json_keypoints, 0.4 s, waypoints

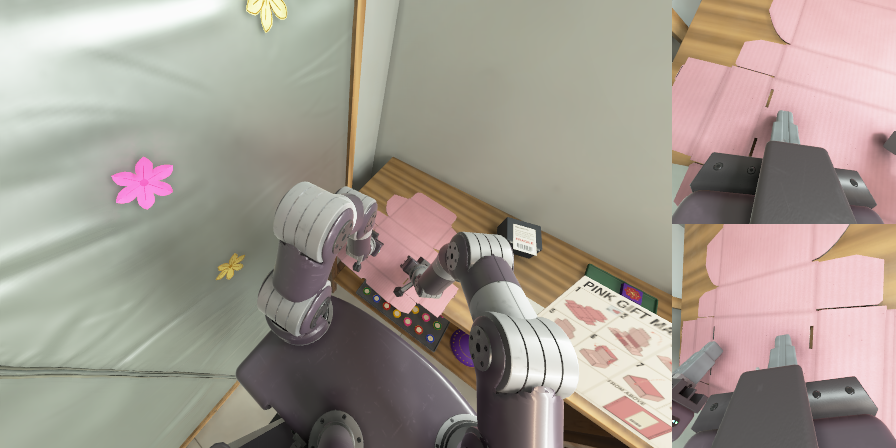R 473 82 781, 55 38 -74, 13 -92 -37, 0. L 469 239 781, 67 9 -74, 4 -100 -8, 0. Base. Head 39 56. Camera -4 44 1625, 43 35 -83, 63 -78 0
{"right": {"points": [406.3, 36.6, 869.8, 471.4, 91.2, 784.5, 474.1, 72.8, 777.1]}, "left": {"points": [389.2, 228.4, 870.3, 469.6, 229.5, 780.5, 468.7, 249.4, 782.2]}, "base": [0.0, 0.0, 0.000], "head": [0.680, 0.982]}

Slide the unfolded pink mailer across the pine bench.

{"right": {"points": [397.4, 37.1, 867.1, 456.8, 96.9, 781.0, 460.7, 78.8, 773.5]}, "left": {"points": [364.2, 227.2, 868.3, 443.1, 234.8, 777.7, 440.7, 254.6, 779.4]}, "base": [-0.1, 0.1, 0.000]}
